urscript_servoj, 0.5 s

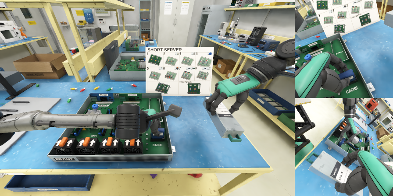R joints 110 75 -93 102 127 -79 -62, 445 -265 153, -1 0 -100, 2 100 0, 49, tips 16 14 125, 24 77 125, 6 77 126, -10 43 56, -22 42 51. L joints 87 37 -87 130 41 -78 104, 421 -39 71, 1 -35 -94, -100 -2 0, 13, tips 15 -32 124, 23 -60 125, 6 -60 125, -10 -43 56, -22 -42 51. Torso joints 221. Base. Camera 159 0 434, 79 0 -61, 0 -100 0
servoj([1.9161, 1.3031, -1.6211, 1.7835, 2.2186, -1.3853, -1.0770]) # right
rq_move(125) # right
set_thumb([0.016, 0.014, 0.125]) # right
set_index([0.024, 0.077, 0.125]) # right
set_middle([0.006, 0.077, 0.126]) # right
set_ring([-0.010, 0.043, 0.056]) # right
set_little([-0.022, 0.042, 0.051]) # right
servoj([1.5226, 0.6374, -1.5241, 2.2633, 0.7153, -1.3634, 1.8205]) # left
rq_move(221) # left
set_thumb([0.015, -0.032, 0.124]) # left
set_index([0.023, -0.060, 0.125]) # left
set_middle([0.006, -0.060, 0.125]) # left
set_ring([-0.010, -0.043, 0.056]) # left
set_little([-0.022, -0.042, 0.051]) # left
set_torso([0.221])
set_base([0.000, 0.000, 0.0000])

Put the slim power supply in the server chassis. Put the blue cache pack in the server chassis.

servoj([1.9192, 1.3034, -1.6189, 1.7850, 2.2192, -1.3884, -1.0731]) # right
rq_move(165) # right
set_thumb([0.016, 0.035, 0.121]) # right
set_index([0.023, 0.067, 0.124]) # right
set_middle([0.006, 0.067, 0.123]) # right
set_ring([-0.010, 0.044, 0.056]) # right
set_little([-0.021, 0.041, 0.051]) # right
servoj([1.4998, 0.6381, -1.5417, 2.2608, 0.6786, -1.3521, 1.8283]) # left
rq_move(255) # left
set_thumb([0.017, -0.050, 0.118]) # left
set_index([0.022, -0.050, 0.122]) # left
set_middle([0.006, -0.051, 0.121]) # left
set_ring([-0.010, -0.044, 0.056]) # left
set_little([-0.021, -0.042, 0.051]) # left
set_base([0.000, 0.000, -0.0001])
